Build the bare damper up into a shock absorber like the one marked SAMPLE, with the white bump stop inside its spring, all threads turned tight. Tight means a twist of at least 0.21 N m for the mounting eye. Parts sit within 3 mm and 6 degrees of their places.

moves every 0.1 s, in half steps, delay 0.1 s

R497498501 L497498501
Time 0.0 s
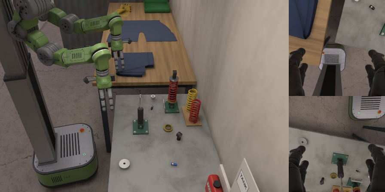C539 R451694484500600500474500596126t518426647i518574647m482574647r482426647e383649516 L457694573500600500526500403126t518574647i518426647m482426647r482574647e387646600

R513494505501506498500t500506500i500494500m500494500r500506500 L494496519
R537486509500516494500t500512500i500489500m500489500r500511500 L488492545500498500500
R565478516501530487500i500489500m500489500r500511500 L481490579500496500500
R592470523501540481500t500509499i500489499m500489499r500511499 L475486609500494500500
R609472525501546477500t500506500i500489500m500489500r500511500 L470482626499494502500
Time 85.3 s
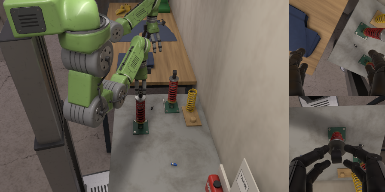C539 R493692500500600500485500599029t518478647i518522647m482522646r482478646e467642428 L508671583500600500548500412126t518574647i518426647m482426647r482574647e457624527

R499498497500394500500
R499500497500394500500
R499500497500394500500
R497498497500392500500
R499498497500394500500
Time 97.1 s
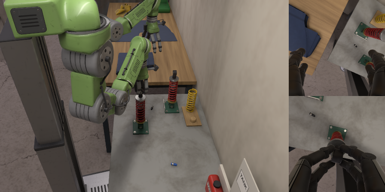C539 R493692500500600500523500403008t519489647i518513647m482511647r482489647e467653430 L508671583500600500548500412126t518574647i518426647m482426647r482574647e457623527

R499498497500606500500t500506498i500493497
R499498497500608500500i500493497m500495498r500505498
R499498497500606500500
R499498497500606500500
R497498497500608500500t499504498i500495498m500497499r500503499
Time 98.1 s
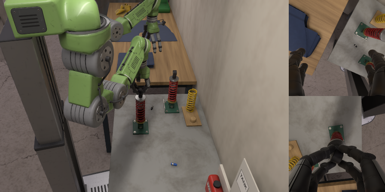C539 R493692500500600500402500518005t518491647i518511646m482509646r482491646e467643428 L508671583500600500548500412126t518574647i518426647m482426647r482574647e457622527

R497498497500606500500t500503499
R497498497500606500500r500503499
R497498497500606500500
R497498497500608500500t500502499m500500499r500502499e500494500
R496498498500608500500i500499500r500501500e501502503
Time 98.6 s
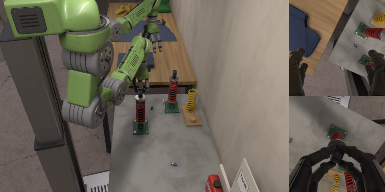C539 R493692500500600500463500593005t519491647i518512646m482509647r482491646e466638428 L508671583500600500548500412126t518574647i518426647m482426647r482574647e457622527

R496498498500606500500t500501500e501504503
R496498498500606500500
R496498498500608500500
R496498498502608501500t500501499i500499499
R496498498503608499500i500500499r500500499
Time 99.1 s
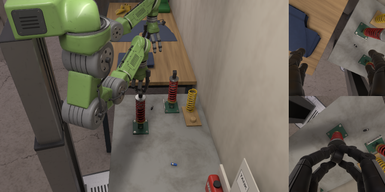C539 R493692499500600499559501581005t519491647i518512647m482510646r482491647e467636428 L508671583500600500548500412126t518574647i518426647m482426647r482574647e457623527

R496498498501606498500
R498498499500606500500i500499500
R498498499500608500500t500503499i500494499m500495499r500504499
R499498497500608500500t500506497i500490496m500489496r500510496
R499498497500606500500t500507497i500489495m500488495r500511495
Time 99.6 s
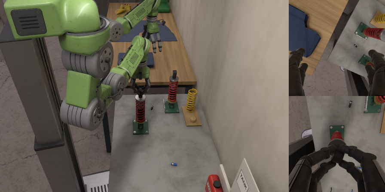C539 R493692500500600500600500493005t519491646i518512646m482510646r482491646e466632427 L508671583500600500548500412126t518574647i518426647m482426647r482574647e457623527

R499500497500604500500i500492497m500490496r500509497
R499498497501586498500t500504499i500496499m500493497r500505498
R497498497501562498500t499503499i500497499m500494498r500504499
R497500497500534500500t499502499i500497499m500496498
Rt499501499i500498499m500497499r500502499
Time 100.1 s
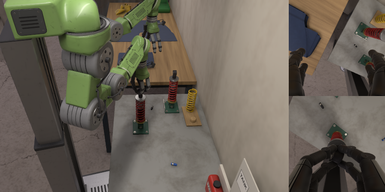C539 R493692500500600500562500421001t519493646i518510646m482508646r482493646e466632427 L508671583500600500548500412126t518574647i518426647m482426647r482574647e457623527

Ri500499500m500498499r500501500
Rt500500501i500500501m500499499r500501500
Rt500500501i500501500m500499500r500501500
R499500497500498500500t500501500i500499500m500499500r500501500e500512500 Le502498501
R499500497500494500500t500500499i500500499m500499500r500500499
R499500497500486500500t500499499i500501500m500501500r500499500
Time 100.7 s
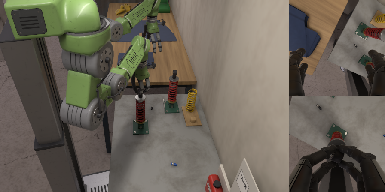C539 R493692500500600500558500419004t518492647i518511646m482509646r482492646e466633427 L508671583500600500548500412126t518574647i518426647m482426647r482574647e457623527

R499500497500474500500t500498500i500502500m500502500r500498500
R499500497500450500500t500497500i500503500m500503500r500497500
R499500497500426500500t500493500i500506500m500506500r500493500
R499500497502410501500t500488500i500513500m500512500r500486500
R499500497502400501500t500484501i500519500m500516501r500480500
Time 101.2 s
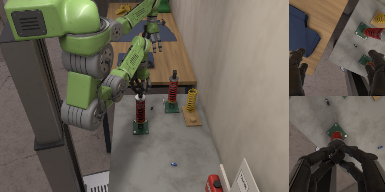C539 R493693500500600500584500446011t518489646i518515646m482512646r482488646e466635427 L508671583500600500548500412126t518574647i518426647m482426647r482574647e457623527

R499498497500396500500i500512500m500513500r500486500
R499498497500396500500i500505500m500508500r500493500
R499500497500396500500t500497500i500499500
R500500496500396500500r500501501
R502500494502394501500r500501500
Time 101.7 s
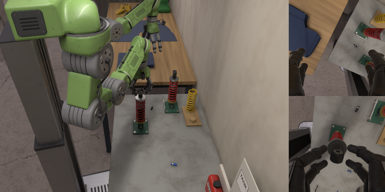C539 R493693499500600500593500538041t518473647i518529646m482527647r482471646e467638428 L508671583500600500548500412126t518574647i518426647m482426647r482574647e457623527

R506498496502394501500
R507498499500396500500
R509500499500396500500
R509500504500396500500
R508500507500396500500
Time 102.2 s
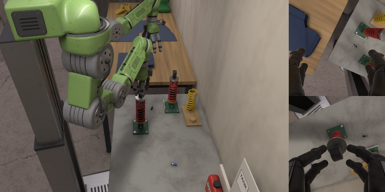C539 R495693499500600500519500598041t518472647i518528646m482528647r482472646e467643428 L508671583500600500548500412126t518574647i518426647m482426647r482574647e457623527

R504498510501394498500
R500500511500394500500
R494500510500396500500
R489498511500396500500
R486498507500396500500
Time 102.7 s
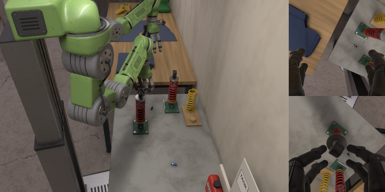C539 R496693503500600499428500570041t518472647i518528646m482528647r482472646e469646432 L508671583500600500548500412126t518574647i518426647m482426647r482574647e457623527

R484500502502398501500
R485500500502416501500
R490498498500438500500
R494498498500468500500
R496498498500490500500
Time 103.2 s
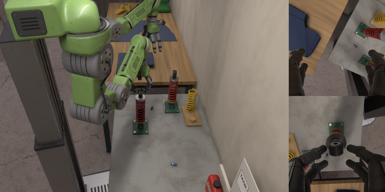C539 R493693504500600500400500494041t518472647i518528646m482528647r482472646e468649434 L508671583500600500548500412126t518574647i518426647m482426647r482574647e457623527

hold
R499500497
Rt500503500i500498500m500497500r500502500
Rt500509500i500492500m500492500r500508500
R499498497501502498500t500512500i500489500m500488500r500511500
Rt500512500i500489500m500488500r500511500
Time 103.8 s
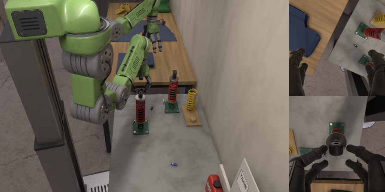C539 R493693504500600499401500489036t518475647i518527646m482526647r482474646e468649434 L508671583500600500548500412126t518574647i518426647m482426647r482574647e457623527

R499500497500504500500t500502499i500498500m500499500r500501500
R497500497500506500500t500512494i500486494m500488494r500512494
R497500497502510501500t500522489i500470486m500475486r500525487
R501498498502520501500t500530484i500462478m500465478r500534479
R503496497500534500500i500464480m500475485r500525486
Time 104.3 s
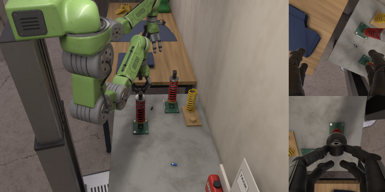C539 R493693504500600500400500494024t518480647i518520646m482508642r482491642e468649433 L508671583500600500548500412126t518574647i518426647m482426647r482574647e457623527

R506496496500552500500t500531484i500462479m500477487r500523487
R509494495500568500500t500531485m500478487
R509494493500584500500
R508494490500594500500
R507494488500596500500
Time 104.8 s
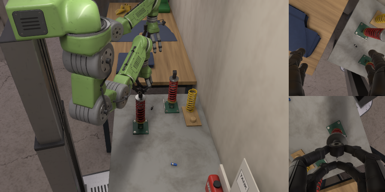C539 R495694504500600500411500546023t518481646i518520646m482505641r482495641e469647433 L508671583500600500548500412126t518574647i518426647m482426647r482574647e457623527

R505494487500596500500
R503494486500598500500e499490491
R502494484500598500500
R498494484500596500500
R495494485500596500500
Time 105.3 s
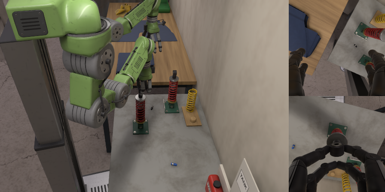C539 R498694500500600500480500598023t518481646i518520646m482505641r482495641e468643430 L508671583500600500548500412126t518574647i518426647m482426647r482574647e457623527

R493494484500598500500
R491494485500598500500
R488494487500596500500t501529485i499460478
R487494488503594499500
R487494490503592499500
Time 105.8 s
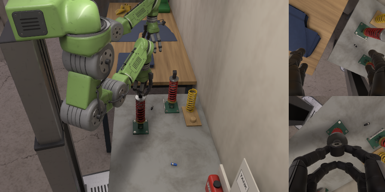C539 R497694496500600499565501576023t518482646i518520646m482505641r482495641e467638426 L508671583500600500548500412126t518574647i518426647m482426647r482574647e457623527

R485494494500586500500
R486494497500576500500
R488494497502568501500
R488494497502560501500
R490494498502554501500
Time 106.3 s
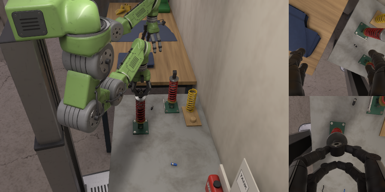C539 R494694495500600500599500511023t518482646i518520646m482505641r482495641e465635423 L508671583500600500548500412126t518574647i518426647m482426647r482574647e457623527

R491494501502546501500
R492494499500540500500
R494494500500534500500
R494492500503526499500t501528486i499460477
R496492498503516499500i499460477
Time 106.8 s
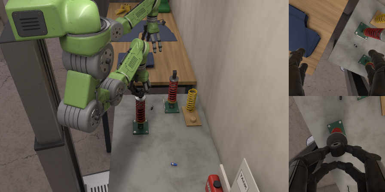C539 R492694495500600499596500471023t517482646i518521646m482505641r482495641e465635423 L508671583500600500548500412126t518574647i518426647m482426647r482574647e457623527

Ri499459477
Ri499459477
Ri498459477
Rt502522490i499468484m500482490r500517490
R499494497500498500500t501508497i499488496m500494497r500506497
R499494497500492500500t500499500i500501500m500501500r500499500
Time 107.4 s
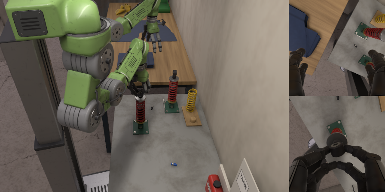C539 R492694495500600500594500466024t517481646i518521646m482505641r482495641e465635423 L508671583500600500548500412126t518574647i518426647m482426647r482574647e457623527

R500494496503488499500t500499500i500501500
R502494496503488499500t500498500i500501500m500501500r500499500
R500498496t500498500i500501500m500502500r500498500
Rt500495499i500504499m500508501r500492501
Rt501489500i500511500m500519504r500482504
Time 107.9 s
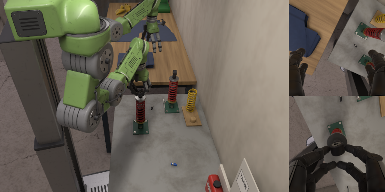C539 R492693495500600500597500474030t517478647i518524647m482508641r482492641e465635423 L508671583500600500548500412126t518574647i518426647m482426647r482574647e457623527

Ri500511499m500521504r500479504
Ri500507500m500518504r500483504e502516505
Rt501497500i500502500m500511502r500489502
Ri500499500
R499486497t501495500i500503500m500507500r500493500
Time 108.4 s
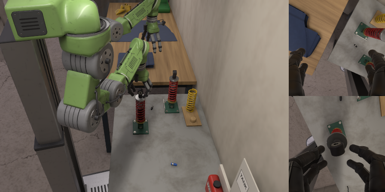C539 R492693495500600500597500474051t518467647i518534646m482531646r482469646e465637423 L508671583500600500548500412126t518574647i518426647m482426647r482574647e457623527

R499464497t500490500i500509500m500511500r500489500
R502446505m500511500
R511436522t500494500r500493500
R522430546
R531426571497500501500r500498500
